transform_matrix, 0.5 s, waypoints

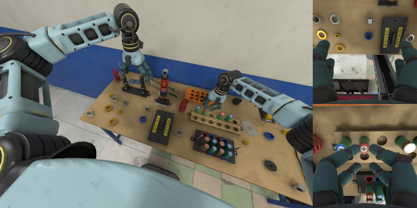R 575 -171 910, -1 0 -100, -2 -100 0, 14, tips 19 -15 131, 19 15 131, -19 15 131, -19 -15 131. L 470 239 1116, 0 0 -100, 0 -100 0, 112, tips 19 66 131, 19 -66 131, -19 -66 131, -19 66 131. Base. Camera 124 25 1447, 55 19 -81, 32 -95 0
right matrix: 1.000 -0.016 -0.014 0.575 -0.016 -1.000 0.002 -0.171 -0.014 -0.002 -1.000 0.910; gripper: 0.014; thumb: 0.019 -0.015 0.131; index: 0.019 0.015 0.131; middle: -0.019 0.015 0.131; ring: -0.019 -0.015 0.131
left matrix: 1.000 0.000 -0.002 0.470 0.000 -1.000 0.000 0.239 -0.002 0.000 -1.000 1.116; gripper: 0.112; thumb: 0.019 0.066 0.131; index: 0.019 -0.066 0.131; middle: -0.019 -0.066 0.131; ring: -0.019 0.066 0.131
base: 0.000 0.000 0.000

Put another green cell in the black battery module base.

right matrix: 1.000 -0.016 -0.001 0.579 -0.016 -1.000 0.001 -0.169 -0.001 -0.001 -1.000 0.885; gripper: 0.015; ring: -0.019 -0.016 0.131
